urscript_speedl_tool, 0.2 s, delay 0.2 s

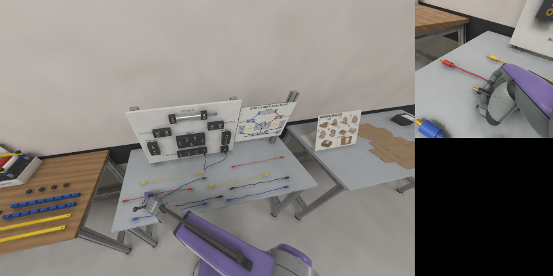R -401 924 345, -44 89 -12, -28 0 96, 0, tips 19 36 104, 19 59 104, 7 32 75, -8 28 68, -16 31 58. Base. Camera 920, 0 70 72, 100 0 0

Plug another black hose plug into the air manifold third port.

speedl(in_tool([0.049, -0.053, -0.158, -0.31, 0.00, 0.28]), a=5)
rq_move(255)
set_thumb([-0.003, -0.030, 0.016])
set_index([-0.005, 0.024, 0.020])
set_middle([0.000, 0.002, -0.007])
set_ring([0.001, -0.001, -0.009])
set_little([0.000, 0.000, 0.000])
set_base([0.000, 0.000, 0.00])
